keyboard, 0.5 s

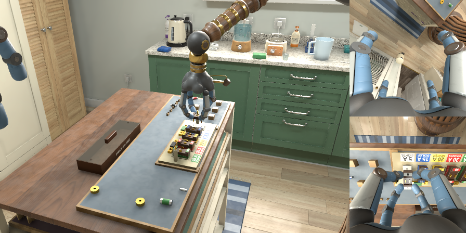R 81 563 1097, 0 100 0, -90 0 -44, 37, tips 0 -28 178, 29 0 178, 0 28 178, -28 -1 178. L -296 153 355, 0 100 0, 49 0 87, 195, tips 0 110 179, 110 0 179, 0 -110 179, -110 0 179. Base. Camera 664, -1 46 89, 100 2 0

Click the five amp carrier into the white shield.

R> f8 x15 ring 0 1 0
